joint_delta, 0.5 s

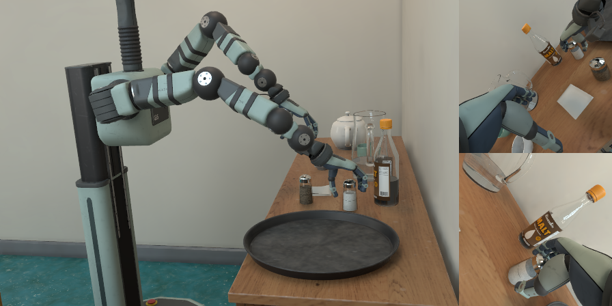R joints 103 -6 -24 52 -29 0 7, 727 -176 857, 16 5 -99, 94 30 17, 57, tips 13 4 104, 18 73 105, 3 75 105, -10 75 102. L joints 138 -6 33 94 32 -7 9, 573 29 966, 0 0 -100, -100 0 0, 81, tips 13 10 103, 18 -89 104, 3 -89 105, -11 -90 102. Torso joints 692. Camera 772 -1502 1295, -26 94 -23, 97 25 -8

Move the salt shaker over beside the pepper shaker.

R500500500500500500500483t500509500i500490500m500491500r500491500
